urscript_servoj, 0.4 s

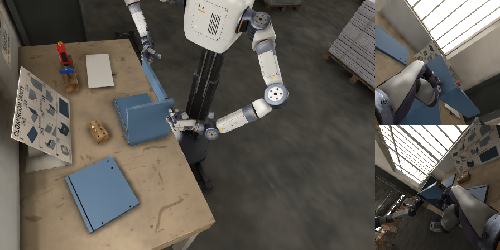R joints -32 79 -56 117 52 64 64, 213 -224 1090, 24 97 -1, 97 -24 -2, 14, tips 17 23 106, 18 60 108, 6 44 74, -10 40 66, -22 39 60. L joints 59 43 -110 83 42 47 110, 484 50 1089, -31 -95 6, -95 31 1, 0, tips 21 -44 80, 18 -48 125, 6 -44 75, -10 -40 66, -23 -39 60. Torso joints 922. Base. Camera 1152 382 1888, -61 -21 -76, -50 85 16
servoj([-0.5604, 1.3868, -0.9704, 2.0386, 0.9105, 1.1111, 1.1238]) # right
rq_move(217) # right
set_thumb([0.017, 0.023, 0.106]) # right
set_index([0.018, 0.060, 0.108]) # right
set_middle([0.006, 0.044, 0.074]) # right
set_ring([-0.010, 0.040, 0.066]) # right
set_little([-0.022, 0.039, 0.060]) # right
servoj([1.0255, 0.7519, -1.9156, 1.4531, 0.7337, 0.8183, 1.9262]) # left
rq_move(255) # left
set_thumb([0.021, -0.044, 0.080]) # left
set_index([0.018, -0.048, 0.125]) # left
set_middle([0.006, -0.044, 0.075]) # left
set_ring([-0.010, -0.040, 0.066]) # left
set_little([-0.023, -0.039, 0.060]) # left
set_torso([0.922])
set_base([0.000, 0.000, 0.0000])

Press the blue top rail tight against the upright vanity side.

servoj([-0.6543, 1.3556, -0.8568, 2.0324, 1.1470, 1.2222, 1.0267]) # right
rq_move(226) # right
set_thumb([0.017, 0.022, 0.106]) # right
set_index([0.019, 0.053, 0.108]) # right
set_little([-0.021, 0.039, 0.060]) # right
servoj([1.0268, 0.7530, -1.9155, 1.4552, 0.7338, 0.8172, 1.9266]) # left
set_index([0.017, -0.047, 0.124]) # left
set_base([0.000, 0.000, 0.0001])
